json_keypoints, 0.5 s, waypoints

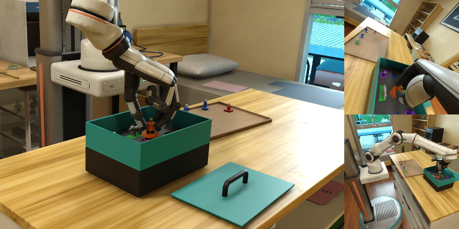R 642 -325 977, 2 4 -100, 47 88 5, 15, tips 21 49 176, 34 85 177, 9 85 177, -14 61 79, -31 60 72. Base. Camera 1324 -1031 1314, -62 72 -31, 74 67 6
{"arm": {"points": [639.8, -330.0, 1096.6, 634.0, -340.3, 975.9, 650.4, -309.8, 977.5], "thumb": [20.6, 49.3, 176.3], "index": [34.1, 85.3, 177.5], "middle": [9.1, 85.4, 177.2], "ring": [-14.1, 61.1, 79.1], "little": [-31.2, 59.6, 71.9]}, "base": [0.0, 0.0, 0.000]}

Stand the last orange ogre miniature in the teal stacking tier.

{"arm": {"points": [639.1, -329.6, 1078.3, 637.2, -334.0, 958.0, 646.8, -316.2, 958.9], "thumb": [21.0, 54.4, 174.9], "index": [33.1, 83.3, 176.6], "middle": [9.0, 83.5, 176.3], "ring": [-14.3, 61.5, 78.8], "little": [-30.7, 59.5, 71.9]}, "base": [0.0, -0.2, 0.000]}
